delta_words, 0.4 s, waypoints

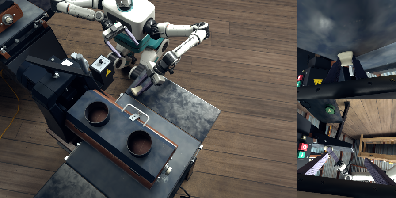R -120 1028 841, 64 31 -70, 73 0 68, 128. L -55 1064 586, -64 71 -30, 42 0 -91, 36. Camera 1914, 0 90 45, 100 0 0

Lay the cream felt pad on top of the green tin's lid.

R right 0 L right 1 up 14 away 1 tipaway 0 close 3
